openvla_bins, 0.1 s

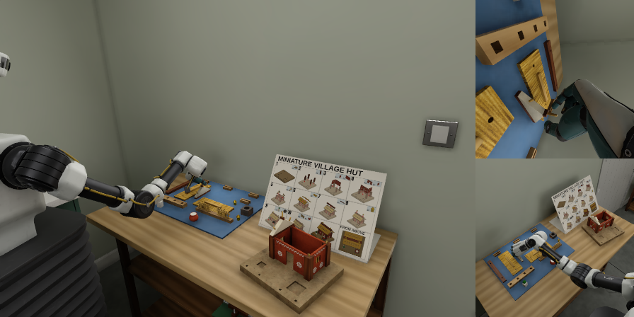R -180 120 1461, 43 45 78, -82 -15 55, 14, tips 15 26 124, 15 68 125, 6 43 74, -10 40 66, -22 39 60. Base. Camera 665, -5 -94 -33

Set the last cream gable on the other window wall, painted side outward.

128 133 130 128 128 128 37 128 128 128 128 128 128 128 128 128 128 128 128 128 128 128 128 128 128
